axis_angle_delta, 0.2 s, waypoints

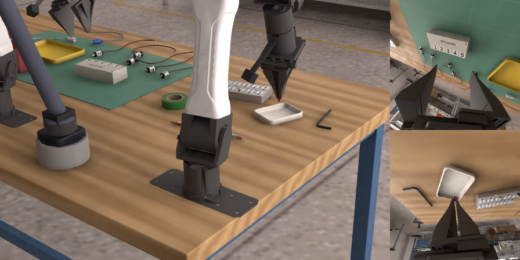R 413 -230 875, 34 7 -94, -20 98 0, 5. L 351 343 938, 35 -32 -88, 7 95 -31, 75. Camera -702 -936 1398, 69 59 -42, 64 -77 -3

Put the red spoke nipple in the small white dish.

right position: -0.1 -0.2 -1.1; rotation: 0.18 -0.76 -0.62 0.4; gripper: 0.2
left position: 0.0 0.0 0.0
